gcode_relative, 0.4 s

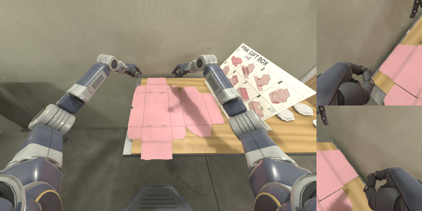R 733 -134 862, 19 9 -98, 88 42 21, 0, tips 33 78 94, 28 106 124, 6 41 64, -10 38 58, -22 37 54. L 729 147 861, 17 -8 -98, -90 39 -19, 0, tips 33 -78 94, 28 -106 124, 5 -40 64, -10 -38 59, -22 -38 55. Base. Head 0 49. Camera 114 -1 1313, 66 0 -76, 0 -100 0

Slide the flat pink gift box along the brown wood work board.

T1 G91 G1 X-0.2 Y0.4 Z0.2
T2 G91 G1 X1.7 Y0.4 Z-15.5 A0.2 B-0.7 C-0.8 S0.0
